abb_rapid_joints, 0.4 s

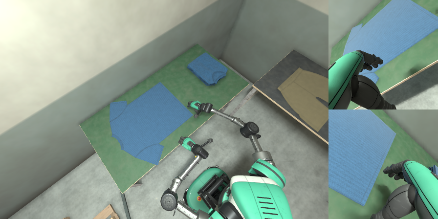R joints 83 41 -62 73 55 -69 29, 695 -253 136, 0 0 -100, 100 0 0, 96, tips 15 -12 123, 21 106 124, 4 106 125, -13 107 122, -28 104 102. L joints 99 26 -76 110 57 -97 77, 501 -4 210, 0 0 -100, -100 0 0, 96, tips 15 12 123, 21 -106 124, 4 -106 125, -13 -107 122, -28 -104 102. Torso joints 210. Base. Camera 400 253 1366, 34 -24 -91, -64 -76 -4
T_ROB_R: MoveAbsJ [83.0,40.6,-62.2,72.9,55.4,-68.9,28.6], vmax, fine, tool0;
T_ROB_R: g_MoveTo 96.0;
T_ROB_R: Set_thumb [15.0,-12.0,123.1];
T_ROB_R: Set_index [21.1,105.6,124.3];
T_ROB_R: Set_middle [4.0,106.3,125.3];
T_ROB_R: Set_ring [-12.5,106.7,121.6];
T_ROB_R: Set_little [-28.1,104.3,102.3];
T_ROB_L: MoveAbsJ [98.6,26.2,-75.9,109.5,56.9,-96.7,77.0], vmax, fine, tool0;
T_ROB_L: g_MoveTo 96.0;
T_ROB_L: Set_thumb [15.1,11.9,123.1];
T_ROB_L: Set_index [21.1,-105.6,124.3];
T_ROB_L: Set_middle [4.0,-106.2,125.3];
T_ROB_L: Set_ring [-12.5,-106.8,121.6];
T_ROB_L: Set_little [-28.1,-104.4,102.2];
Set_torso [210.5];
Set_base [0.0,0.0,0.0];

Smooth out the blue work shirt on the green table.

T_ROB_R: MoveAbsJ [82.4,39.5,-62.4,71.1,54.8,-67.6,28.2], vmax, fine, tool0;
T_ROB_R: g_MoveTo 84.1;
T_ROB_R: Set_thumb [15.1,-1.5,125.5];
T_ROB_R: Set_index [21.0,96.4,125.5];
T_ROB_R: Set_middle [4.0,101.1,125.3];
T_ROB_R: Set_ring [-12.5,99.6,121.7];
T_ROB_R: Set_little [-28.2,99.7,105.1];
T_ROB_L: MoveAbsJ [96.5,33.1,-75.2,111.6,56.4,-93.7,72.9], vmax, fine, tool0;
T_ROB_L: g_MoveTo 84.0;
T_ROB_L: Set_thumb [15.3,1.4,125.5];
T_ROB_L: Set_index [21.0,-96.4,125.4];
T_ROB_L: Set_middle [4.0,-101.1,125.3];
T_ROB_L: Set_ring [-12.5,-99.5,121.6];
T_ROB_L: Set_little [-28.1,-99.7,105.1];
